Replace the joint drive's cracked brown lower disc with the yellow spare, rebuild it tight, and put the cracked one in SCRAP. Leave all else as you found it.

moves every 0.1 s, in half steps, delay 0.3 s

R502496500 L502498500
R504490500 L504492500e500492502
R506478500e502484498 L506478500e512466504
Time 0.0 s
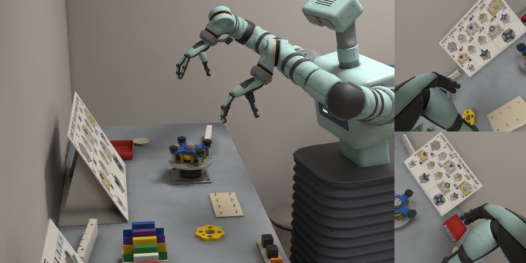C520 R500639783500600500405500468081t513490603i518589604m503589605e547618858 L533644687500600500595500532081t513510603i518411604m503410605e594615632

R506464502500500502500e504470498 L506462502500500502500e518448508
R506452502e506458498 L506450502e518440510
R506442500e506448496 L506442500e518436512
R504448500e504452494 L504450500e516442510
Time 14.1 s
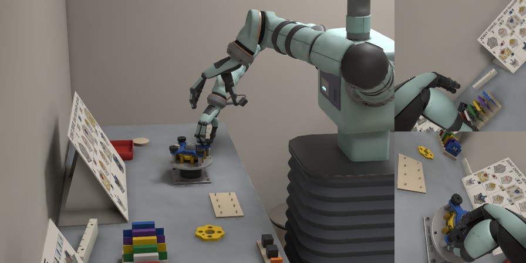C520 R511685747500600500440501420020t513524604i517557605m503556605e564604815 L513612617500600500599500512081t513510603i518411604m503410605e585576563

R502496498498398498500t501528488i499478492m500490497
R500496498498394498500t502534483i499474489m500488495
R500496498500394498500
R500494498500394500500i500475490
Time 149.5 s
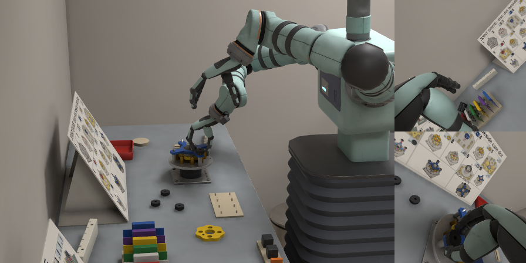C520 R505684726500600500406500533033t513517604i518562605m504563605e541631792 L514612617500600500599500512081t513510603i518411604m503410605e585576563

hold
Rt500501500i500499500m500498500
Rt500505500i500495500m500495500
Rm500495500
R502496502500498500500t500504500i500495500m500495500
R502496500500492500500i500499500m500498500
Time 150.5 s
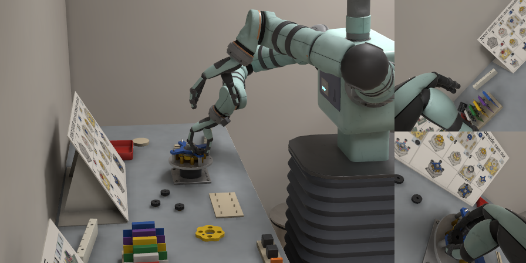C520 R505685726500600500403500526022t513522604i518558605m504557605e542630793 L514612617500600500599500512081t513510603i518411604m503410605e585576563

R500496502500398500500t507544470i495469484m501481491
R502496502498394498500t507541474i497471486m500482493
R502496502498402498500t506537479i497475489m500485494
R500496502498412500500t505531485i498479491m500488495e490436500
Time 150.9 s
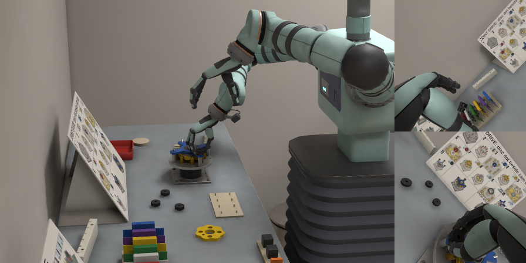C520 R506685726500600501406501467018t512525604i519555604m504556605e548621803 L514612617499600500599500512081t513510603i518411604m503410605e586576563

R500496502498418500500t504524490i498483494m501490496
R498496500500424500500t503517495i497488497m501493498
R498496500500428500500t502509498i497493498m501496499e486506486
R500496500500426500500t500507498i498495498
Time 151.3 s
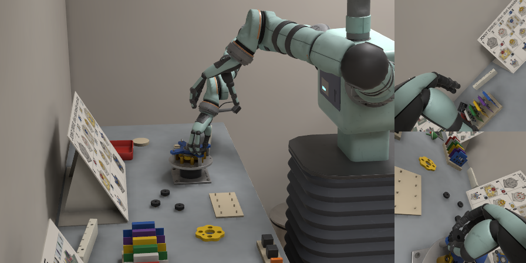C520 R506685726500600501449501414018t513525604i520555605m502556605e547608805 L514612618500600500599500512081t513510603i518411604m503410605e585576563

R500498500498412500500i498495499m501498500
R500498500498400498500t498511497i499492498m501497499
R502496498500394498500t499520494i499486496m501493498
R502496498500394498500t500530487i499479492m501489496
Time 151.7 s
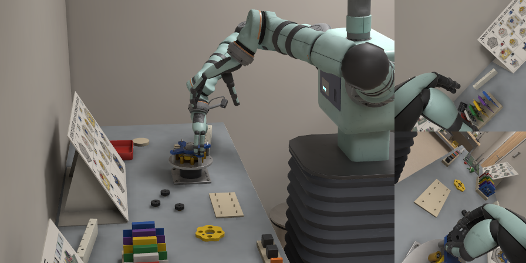C520 R505685727499600500516501401021t516523604i518557605m503556605e544612801 L514612617499600500599501512081t513510603i518411604m503410605e586576563

R502496498500396500500t501531486i499479492
R502496498502394500500t500529487i499480492e452504421
R502496496502394500500t500527488i499482493m501490496
R504496496502394500500t499525490i499483494m501491496
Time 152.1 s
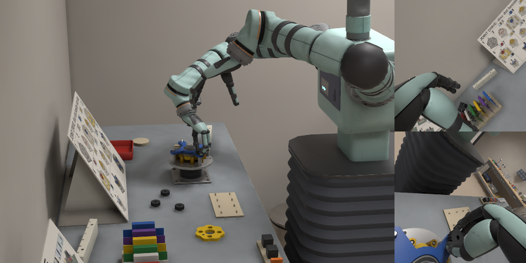C520 R505685727500600499576500435019t515524604i518556605m503555605e534618788 L513612618500600500599500512081t513510603i518411604m503410605e585576563

R504496498502394500500t498521492i498486495m500493497
R504496498502394502500t498519494i498489497m500494498e475492439
R504496496502394502500t498516495i498490497m500495498
R504496496502394500500t497515495i499491497
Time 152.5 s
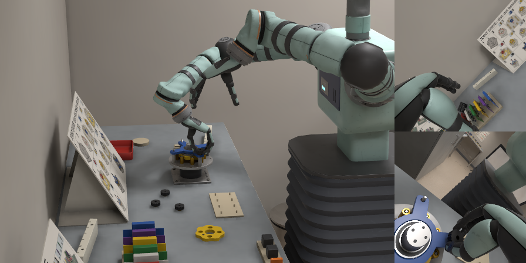C520 R505685727500600499600500509019t515523604i519555605m503555605e526618773 L513612617500600500599500512081t513510603i518411604m503410605e586576563

R506496498502394500500t497514496m501496499
R506496498502408500500t497517495i500489497m501495498
R506496498502448500500t498524491i500485495m501493497
R506496498500482502500t498527489i499483494m501492497
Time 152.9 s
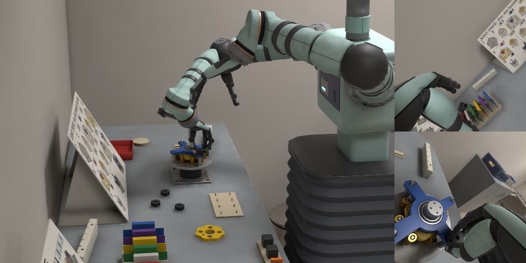C520 R505684726500600500563500578020t515523604i517556605m503555605e524617766 L513612617500600500599500512081t513510603i518411604m503410605e586576563

Rt498526490
R506496500500500500500t498525490i498484494
R506496500500502500500t498517495i499489497m500494498
R506496498500506500500t500504499i500498500m500499500
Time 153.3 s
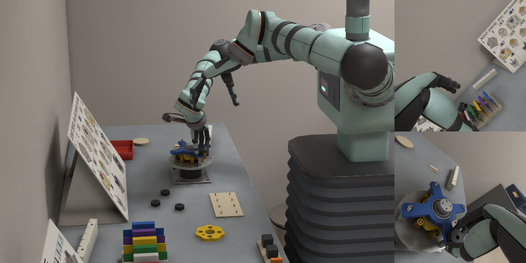C520 R505684726500600500543500590019t514524604i518556605m504556605e524617766 L513612617500600500599500512081t513510603i518411604m503410605e586576563

R506496498500512500500t500499500i500501500m500501500
R504498500500528500500t500499500i500501500m500501500
R504498500500548500500t499499500i500501500m500502500
R502496500500574500500t499498500i500502500m500503500
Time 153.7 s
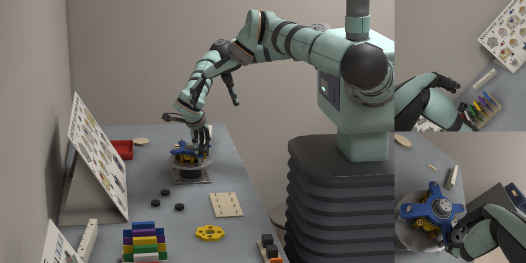C520 R505684726500600500547500588022t515522605i519557606m504557606e524617766 L514612617500600500599500512081t513510603i518411604m503410605e586576563

R500496502500596500500t499496500i500504500m500505500
R500498504500604500500t499495500i499504500
R500498504500604500500t499497500i499502500
R502498504500604500500
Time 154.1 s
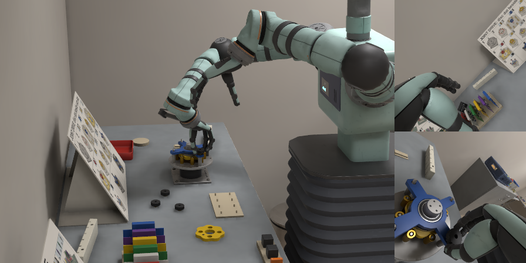C520 R505684726500600500590500543030t514518605i519561606m504561605e524616767 L514612617500600500599500512081t513510603i518411604m503410605e586576563

R504496504500604500500
R502496502498604500500
R502498502498606500500e538496571
R502498504498606500500
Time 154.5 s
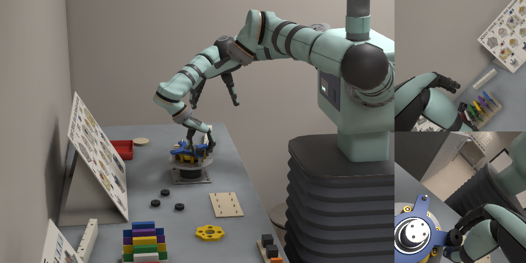C520 R505684726500600501597500475033t513516605i518562606m504562605e528616778 L514612617500600500599500512081t513510603i518411604m503410605e586576563

R502496504500604500500
R504498502498604500500
R504498502498604502500e543468555
R502498502500598502500
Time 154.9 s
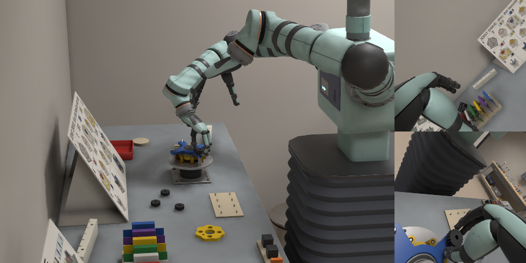C520 R505684726500600501549501413033t513516605i518562606m504562605e537615794 L514612617500600500599500512081t513510603i518411604m503410605e586576563

R502496500500592502500
R506496500498582500500
R510496498496572500500e520510518
R508496496498570500500e529556521
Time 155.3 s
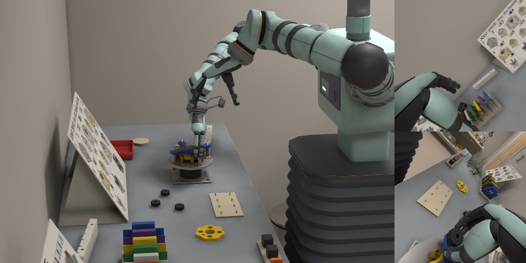C520 R505685727500600502476502403033t513516605i518562606m504562605e544606802 L514612618500600500599500512081t513510603i518411604m503410605e586576563

R502496500500584502500e524570513
R500498502500598502500
R500496500500606504500
R500496498502606504500
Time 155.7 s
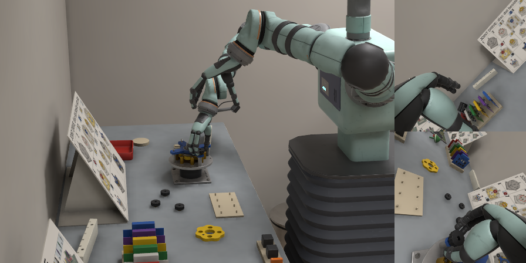C520 R506685726502600501427502432033t513516605i518562606m504562605e549614806 L514612617500600500599500512081t513510603i518411604m503410605e586576563

R502496498502606502500
R502496498502600502500e456550431
R502496498504564502500
R502496500504522502500
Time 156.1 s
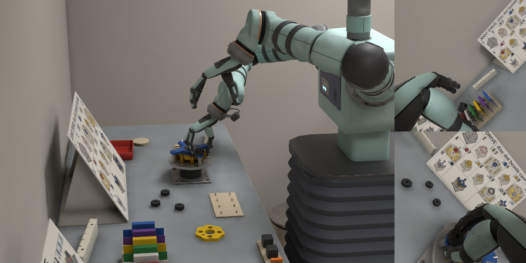C520 R505684726501600499400501506033t513516605i518562606m504562605e545627798 L514612617500600500599500512081t513510603i518411604m503410605e585576563

hold
hold
hold
hold
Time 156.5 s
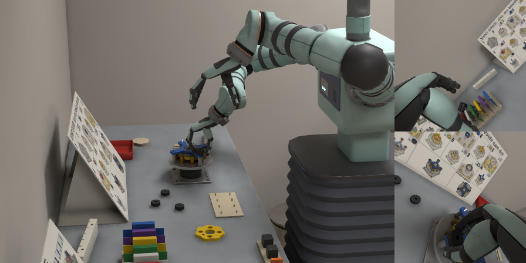C520 R505684726500600500406500534033t513516605i518562606m504562605e541631792 L514612617500600500599500512081t513510603i518411604m503410605e585576563

Rt500506500i500494500m500494500
hold
R502498500500496500500t500506500i500494500m500494500
R504498500500490500500t500513497i500491498m500496499
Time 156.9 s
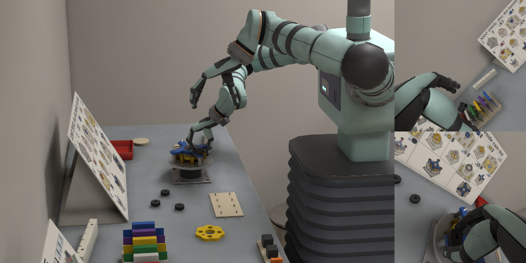C520 R505684726500600500406500533031t513517605i518561606m504561606e541631792 L514612617500600500599500512081t513510603i518411604m503410605e585576563

R504496502500474500500t502527489i499482493m500492496
R504496502500456500500t503533485i499477491m500489495
R502498502500432500500t502527488i499480492m501490496
R502496502500408500500t502526489m501490496
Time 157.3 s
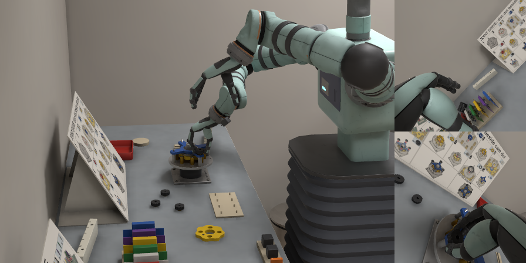C520 R505684726500600500402500519020t514524604i518557605m503556605e542630794 L514612617500600500599500512081t513510603i518411604m503410605e585576563

R502496502498396500500t502523491i499483494m501491497
R502498502498394498500t501519493i499485495m500492497e519434534
R502496502498404500500t501516495i499488496m501494498
R502496502498414500500t501513497i499490498m501495499e486436496
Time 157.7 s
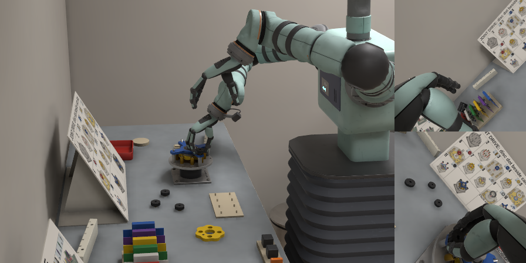C520 R505685726501600501408501462020t513524604i518556605m503556605e549621804 L514612617499600500599500512081t513510603i518411604m503410605e586576563

R502496502498420500500t501510498i499492498
R500496502500424500500e480476484
R498496502500426500500t502509498i500493498m500496499e488520488
R500498502500418500500t500508498i500494499m500497499
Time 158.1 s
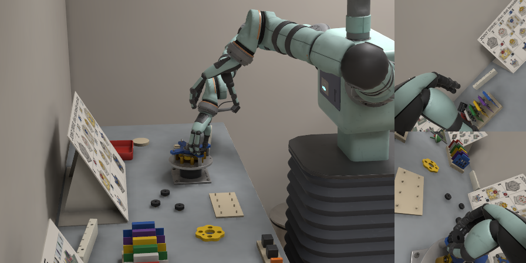C520 R506685726500600501453501412021t512523604i518556605m503557605e547607804 L513612617500600500599500512081t513510603i518411604m503410605e585576563

R502498500498404500500t499507498
R502496500498396498500t499508498
R502496500500396498500i499493498
R502498498500396500500t500509498
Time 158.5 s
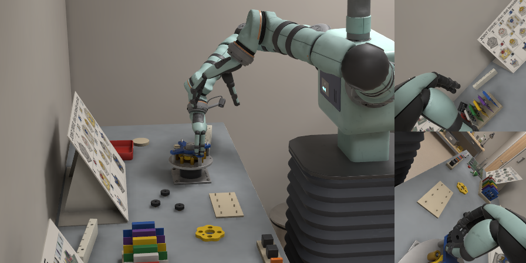C520 R505684726499600501515501401022t514522605i518557606m503556605e543613800 L514612617499600500599501512081t513510603i518411604m503410605e586576563

R502496498502394500500
R502496498502394500500t500512497i500492498m500496499e452502417
R502496498502394500500t500514496i500491497
R502496498502394500500
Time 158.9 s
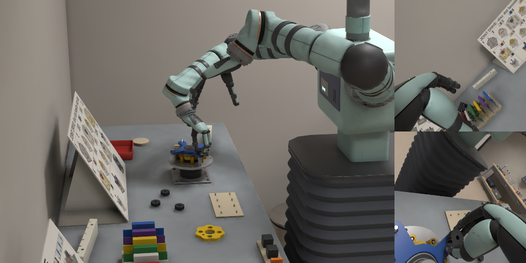C520 R505684726500600499581500441022t514522605i517556605m503556605e533618787 L514612617500600500599500512081t513510603i518411604m503410605e585576563

R502496498502394502500t499514496
R504496498502394502500e479488444
R504496498502394502500
R504496500502394502500t498516495i499490497m501496498
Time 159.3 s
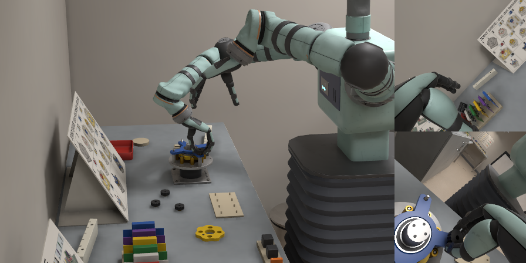C520 R505684726500600499599500517021t514522605i518556605m503556605e526618772 L513612617500600500599500512081t513510603i518411604m503410605e586576563

R504496500502396502500
R504496498502424500500e496500488
R504496498502464500500t499518494i500488497m500495498
Rt499520494i500486496m500494498
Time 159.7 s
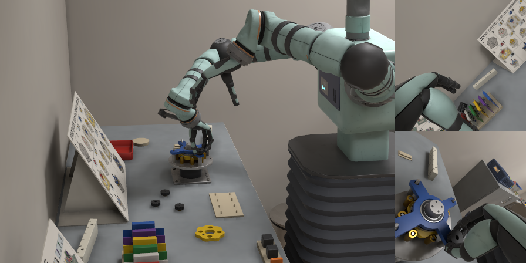C520 R505684726500600499557501582021t514522604i518556605m504556605e524617767 L513612617500600500599500512081t513510603i518411604m503410605e586576563

Rt499521493m500493498
Rt499519494i499487496m500494498
R504496500500504502500t499509498i499494499m500497499
R504496500500508502500t500499500i499500500m500501500
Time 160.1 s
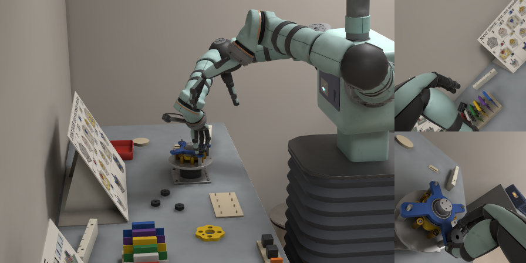C520 R505684726501600500543500590020t514523604i519556605m504556605e524616766 L513612617500600500599500512081t513510603i518411604m503410605e586576563

R502496500500518502500t500499500i500501500
R502498500500534500500t500499500i500501500m500502500
R502498502500558500500t500498500i500502500m500503500
R502498502500584500500t500497500i500503500m500504500
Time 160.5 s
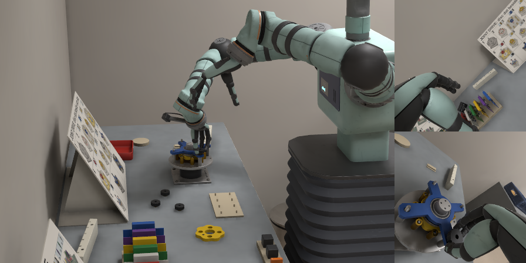C520 R505684726500600500549500587023t514521605i519558606m503557605e524616766 L514612617500600500599500512081t513510603i518411604m503410605e586576563

R500496502500600500500t499495500i499504500m500504500
R500496504500606500500t499497500i499502500
R502498504500606500500
R502498504500604500500
